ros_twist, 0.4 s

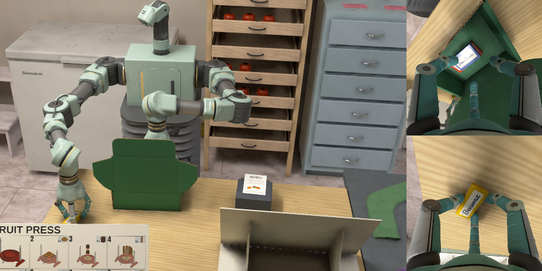R 658 -228 819, 0 0 -100, 31 95 0, 43, tips 0 -30 147, 26 15 147, -25 15 147. L 501 33 917, 9 0 -100, 23 97 2, 65, tips 0 40 146, 35 -21 147, -35 -21 146. Base. Camera 1977 224 1938, -86 -2 -51, -4 100 2

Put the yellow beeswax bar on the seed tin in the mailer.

right_twist: {linear: {x: 0.000, y: 0.001, z: 0.009}, angular: {x: 0.00, y: 0.00, z: 0.00}}
right_gripper: {position: 0.024}
right_thumb: {thumb_x: 0.000, thumb_y: 0.013, thumb_z: -0.005}
right_index: {index_x: -0.016, index_y: -0.010, index_z: -0.008}
right_middle: {middle_x: 0.015, middle_y: -0.011, middle_z: -0.008}
left_twist: {linear: {x: 0.003, y: 0.082, z: 0.031}, angular: {x: 0.06, y: -0.11, z: -0.70}}
left_gripper: {position: 0.066}
left_thumb: {thumb_x: 0.000, thumb_y: 0.000, thumb_z: 0.000}
left_index: {index_x: 0.000, index_y: 0.002, index_z: 0.000}
left_middle: {middle_x: -0.001, middle_y: 0.002, middle_z: 0.000}
cmd_vel: {linear: {x: 0.000, y: 0.000}, angular: {z: 0.000}}
